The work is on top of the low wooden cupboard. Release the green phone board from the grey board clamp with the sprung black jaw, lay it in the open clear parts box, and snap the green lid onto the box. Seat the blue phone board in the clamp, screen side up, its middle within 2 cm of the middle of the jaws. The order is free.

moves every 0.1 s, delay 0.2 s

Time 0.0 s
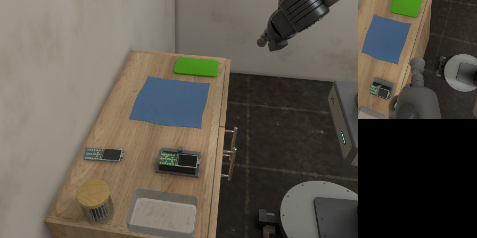C544 R557605431482576563595497531040e640526419

hold
B502500505
B506500518
B512500535
B518500550
B521499560
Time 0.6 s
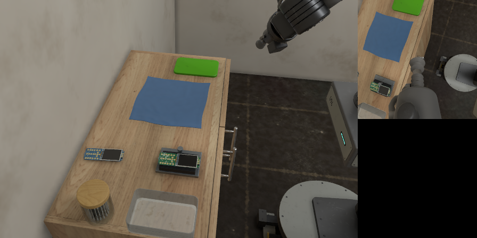C544 R554605425479576562593497536040e638526418

B522497564
B521497562
B518497555
B513496543
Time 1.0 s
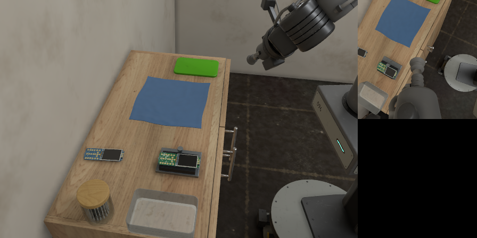C544 R545605406467576557585497553040e629526414

B507498527
hold
hold
hold
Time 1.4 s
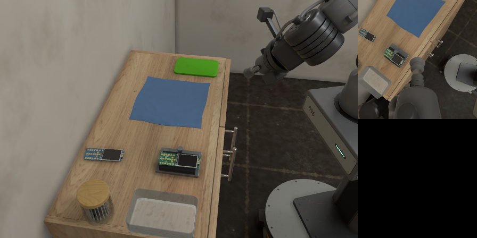C544 R543605396462576554580497560040e626526413

hold
hold
hold
R494505498498500499500
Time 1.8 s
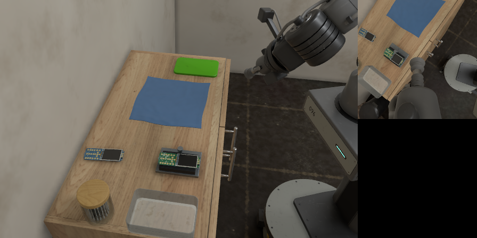C544 R543605397462576554580497560040e626526413

R486511496495500497500
R476521494492500494500
R469529492489500492500
R465535491487500491500
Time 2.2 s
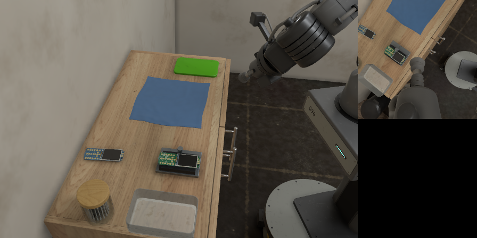C544 R537610395466581548580497560040e620528410

R466537491486500491500
R467540491486500491500
R469541492486499491500
R471543492486499491500
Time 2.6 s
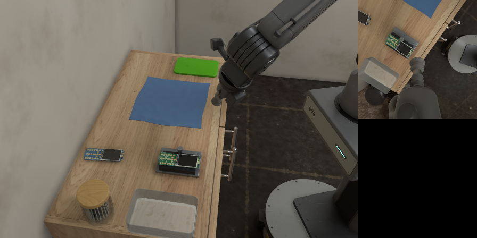C544 R522627391479593531580498560040e601535404

R473545493486500491500
R477545494486500491500
R482543495487500492500
R489533497490500494500
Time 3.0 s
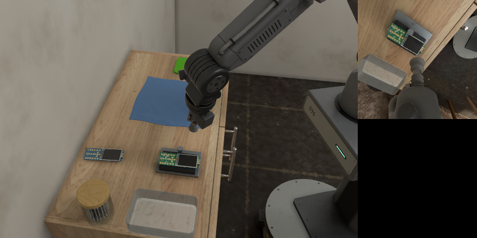C544 R509649388495599509579499561040e582547406

R495521498493500496500
R498510499
hold
hold
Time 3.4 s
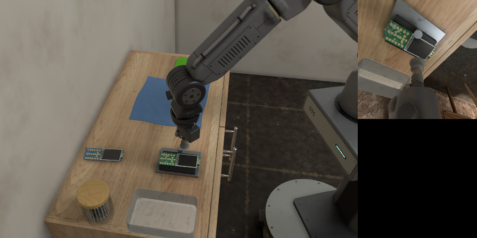C544 R507657387500600500579500561040e573555409

hold
R500505500500500500460
R501511500
R501517499
R501521499
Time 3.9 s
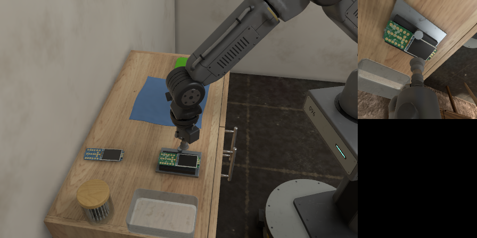C544 R507658387500600500579500561040e573556409

R500520499
R500518500
R500513500
R500509500
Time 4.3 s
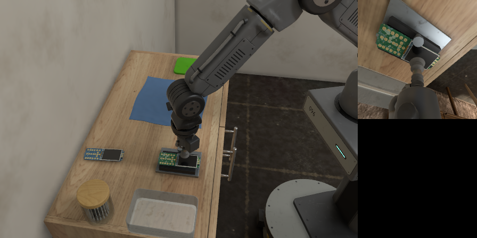C544 R507667387500600500579500561000e569561408

R500506500
R500505500
hold
hold
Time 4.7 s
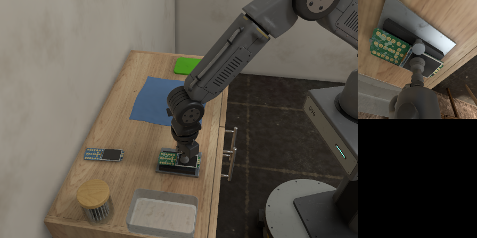C544 R507671387500600500579500561000e568562408

R500498499
R500492498
R500482495
R499476494
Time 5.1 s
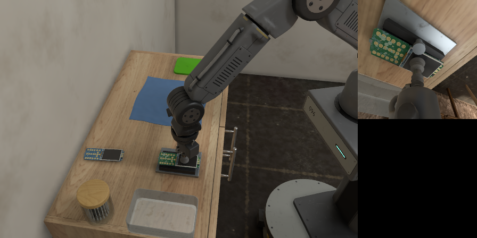C544 R507669386500600500579500561000e569562408

R499477495
R499483496
R499491497
R500497499
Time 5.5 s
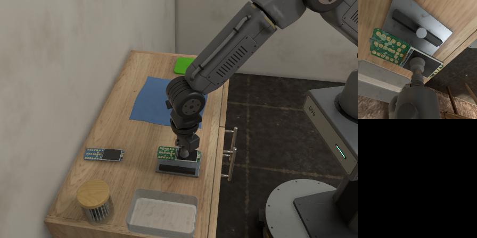C544 R507660384500600500579500561000e572557408

hold
hold
R499497495
R497493487
R494491473
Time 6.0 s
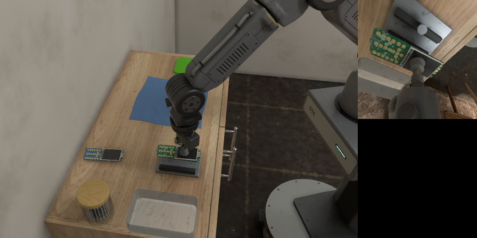C544 R507659383500600500579500561000e572557407

R491491459499501500500
R489495451
R488499449500501500500
R489503451
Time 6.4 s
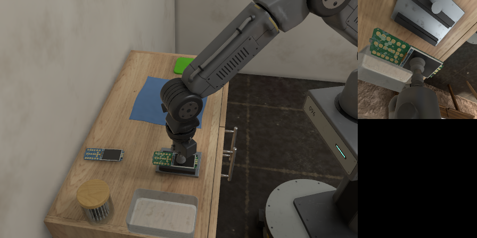C544 R504655369500600500580500560000e571561400

R490507455500501500500
R493508468
R496507482
R498504493
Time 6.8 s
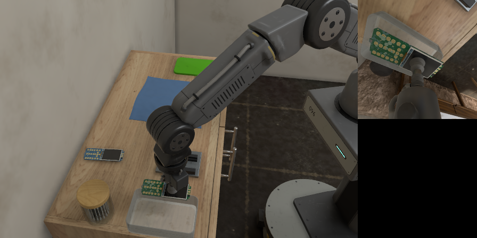C544 R499657349501600500581499559000e567574389

hold
hold
hold
hold
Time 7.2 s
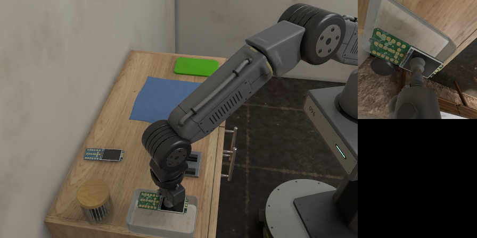C544 R498659346500600500581500559000e567575388

R500506501
R500513501
R500521500
R500525500
R500524500500501501500
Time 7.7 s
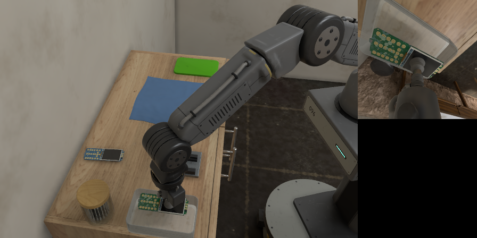C544 R498663346500600500581500559000e566578388

R500521500
R500516500
R499511500
R500507500
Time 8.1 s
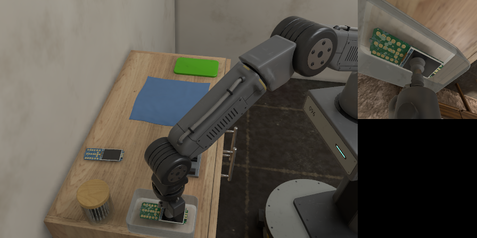C544 R498673346500600500581500558000e564583387

R500505500500500500530
hold
hold
hold
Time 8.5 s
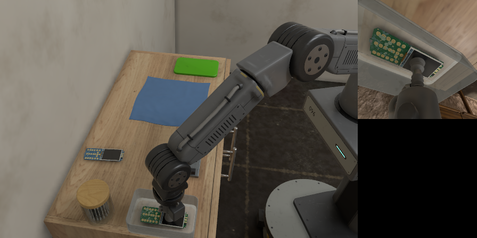C544 R498676346500600500581500558000e564585386

hold
hold
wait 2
R500495500
R500489500
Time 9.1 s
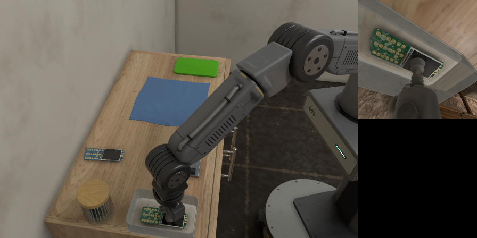C544 R498676346500600500581500558040e564585386

R500478500
R500469501
R496471505e506484502
R491479511500500501500e504489504
